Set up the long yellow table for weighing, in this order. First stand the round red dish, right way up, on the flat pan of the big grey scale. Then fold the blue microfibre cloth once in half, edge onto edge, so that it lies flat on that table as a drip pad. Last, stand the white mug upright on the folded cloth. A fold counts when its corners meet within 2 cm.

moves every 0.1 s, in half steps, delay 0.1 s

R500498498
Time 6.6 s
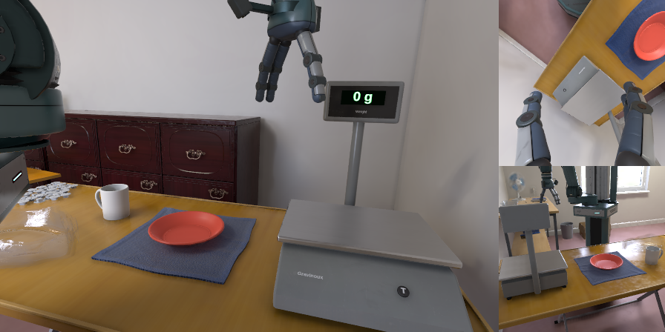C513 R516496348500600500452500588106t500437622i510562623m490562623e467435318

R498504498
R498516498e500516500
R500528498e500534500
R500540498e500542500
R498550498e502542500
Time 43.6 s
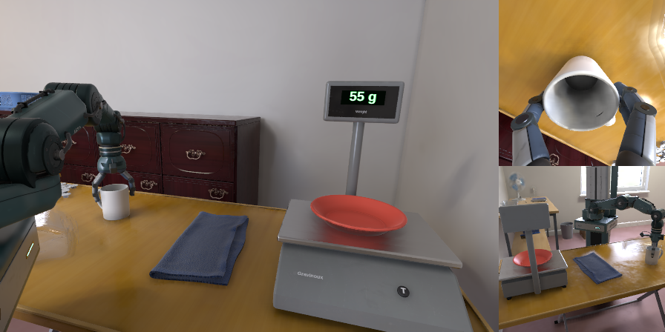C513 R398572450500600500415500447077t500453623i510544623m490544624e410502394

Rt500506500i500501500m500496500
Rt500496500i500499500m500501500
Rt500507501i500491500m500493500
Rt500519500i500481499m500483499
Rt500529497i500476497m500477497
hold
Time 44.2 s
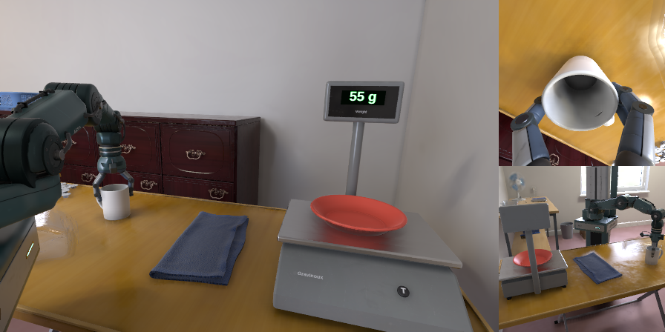C513 R398572450500600500415500447070t500455623i510541623m490539623e410502394

R499492496t500531495i500474496m500475496
R499480496t500530496i500473496
R499466496
R499454496
R500452498
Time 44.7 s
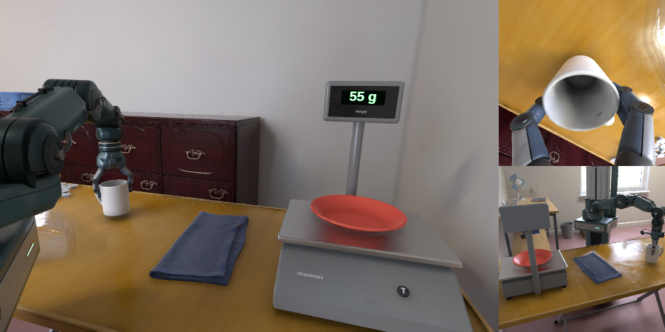C513 R397564450500600500415500447069t500456622i510541623m490538623e410499393

R501462496
R499476496
R499488496
hold
hold
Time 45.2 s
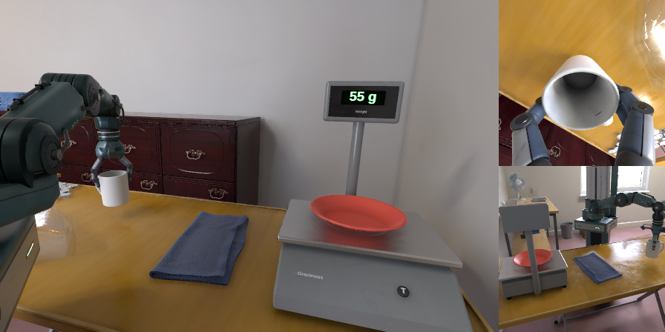C513 R398560450500600500415500447069t500456622i510541623m490538623e409498393

hold
hold
hold
R501496496
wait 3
R512496490
R529494481
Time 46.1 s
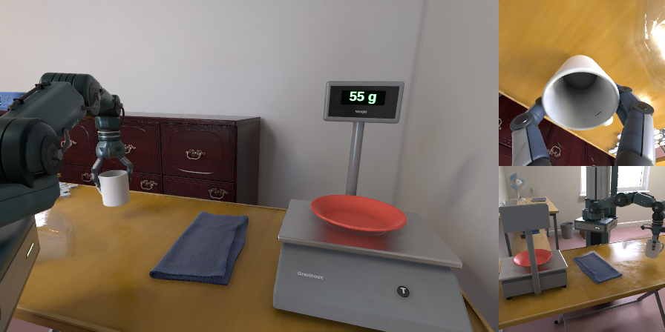C513 R400560449500600500415500447069t500456622i510541623m490538623e411497392

R552492471
R567490464
R580490458500502500500
R585490455500504500500
R587492454500508500500
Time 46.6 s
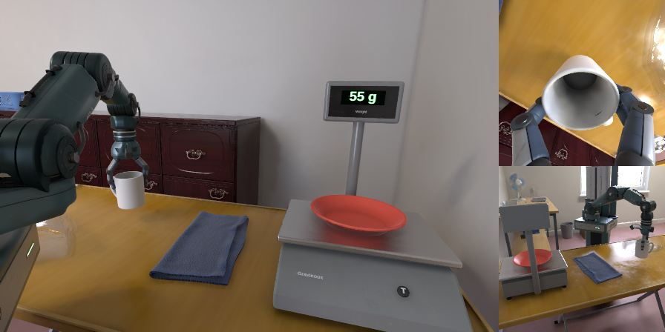C513 R420558439500600501414500449069t500456622i510541623m490538623e425486384

R587494454500510500500
R589496454498512500500
R589498452498516500500
R587498454500518500500
R587498454500518498500
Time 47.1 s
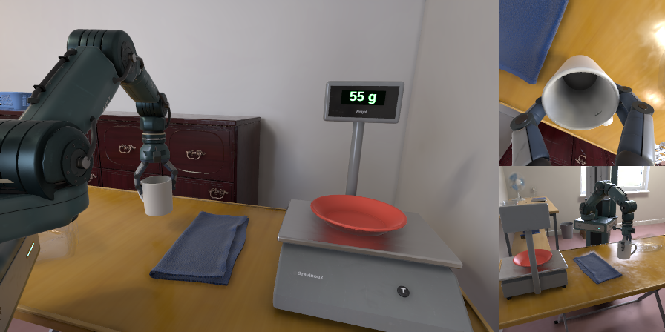C513 R445559427500600500408500461069t500456622i510541623m490538623e440480374

R587498454500518498500
R587498454500518500500
R589498454500518500500
R588500456500518500500
R576510460500516500500
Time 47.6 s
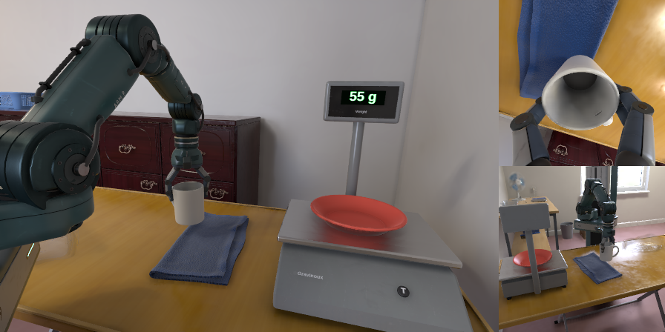C513 R467559416500600500403500476069t500456622i510541623m490538623e453477366

R563520467500512500500
R539530479500508498500
R518536489
R505530495
R500520498t500522499i500480498m500482498
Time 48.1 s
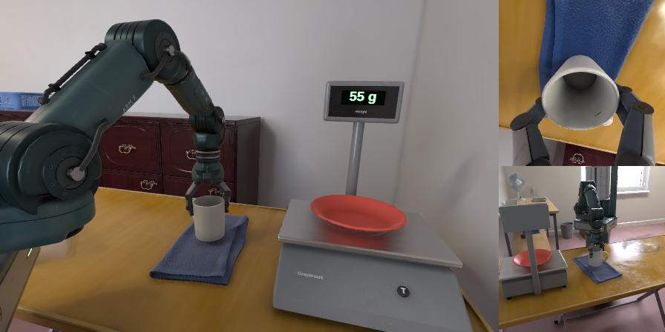C513 R477568412500600500402500483069t500456622i510541623m490538623e459481365

R498510498t500508500i500493500m500494500
Rt500499500i500501500m500501500
Rt500498500i500502500m500502500
Rt500497500i500503500m500503500
R500498498t500496500i500504500m500504500
Rt500490500i500511500m500513500
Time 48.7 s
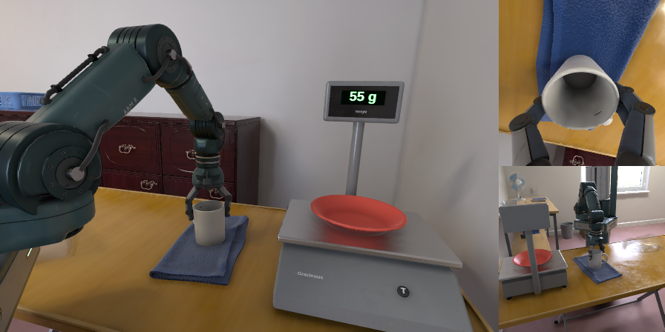C513 R477569412500600500402500483077t500452622i510545623m490542624e459481366

Ri500512500m500515500
Rt500493500
hold
hold
hold
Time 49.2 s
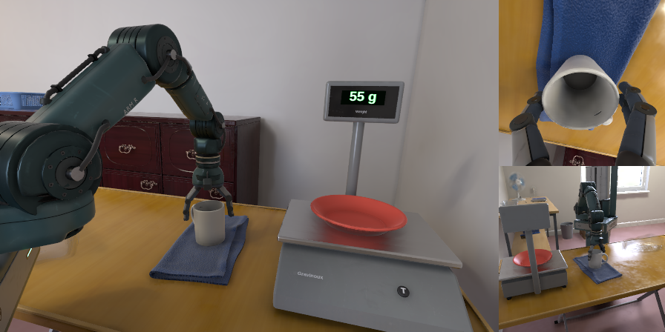C513 R477569412500600500402500483100t500442622i510556623m490556624e459481366

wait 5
R498498498
hold
hold
hold
R500484498
R500468498
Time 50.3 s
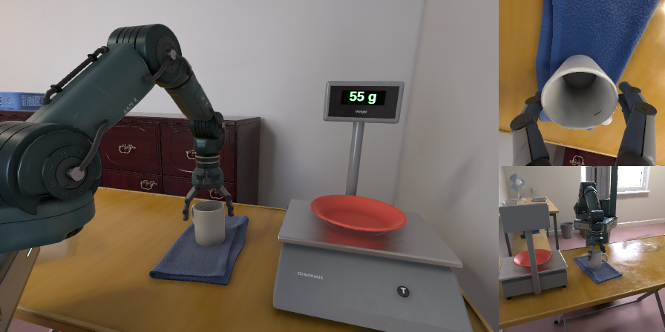C513 R477569412500600500402500483100t500442622i510556623m490556624e459481366

R500448498
R499434496
R494428489
R486426478
R477426461
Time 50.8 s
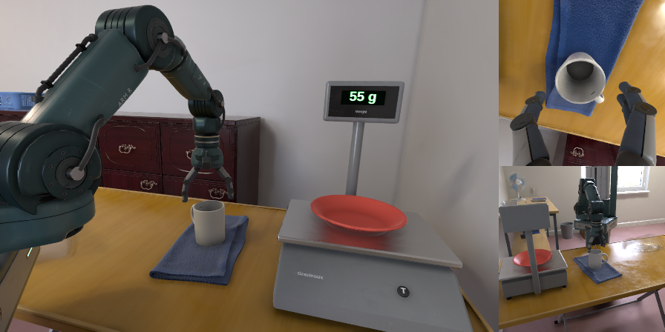C513 R476551410501600500402501483100t500442622i510556623m490556624e456473359

R471430450
R469438449
R474448454
R482462467
R486476480
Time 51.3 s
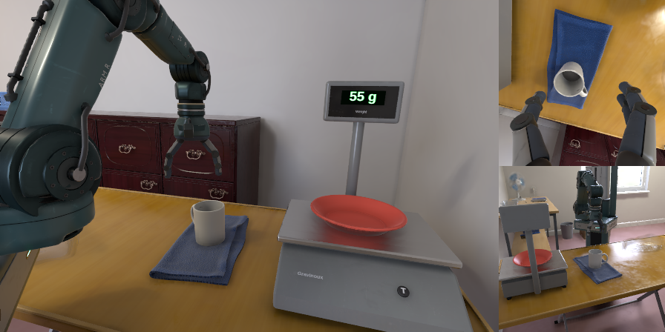C513 R469536399501600501402501483100t500442622i510556623m490556624e451464344

R492488489
hold
hold
hold
hold
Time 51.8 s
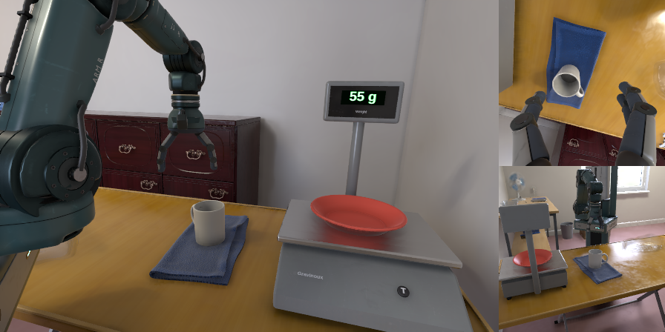C513 R468534397500600500402500483100t500442622i510556623m490556624e450464343

hold
hold
hold
hold
hold
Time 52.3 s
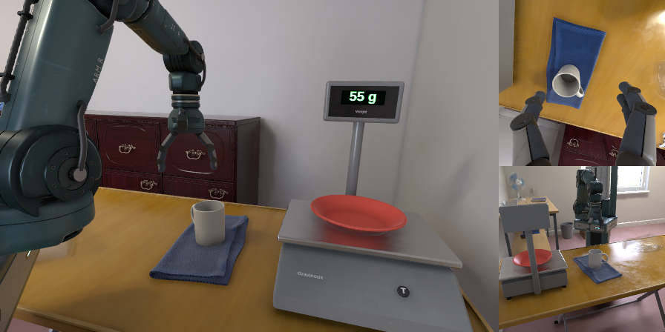C513 R468534397500600500402500483100t500442622i510556623m490556624e450464343

done
